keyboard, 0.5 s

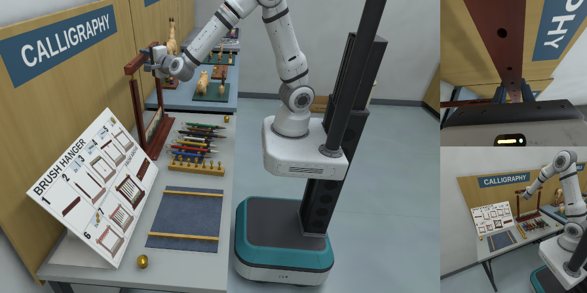R -291 317 1092, -74 0 67, 0 -100 0, 28. Base. Camera 687, 1 56 83, 100 -2 0

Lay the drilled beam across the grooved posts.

> d1 f3 s2 x28
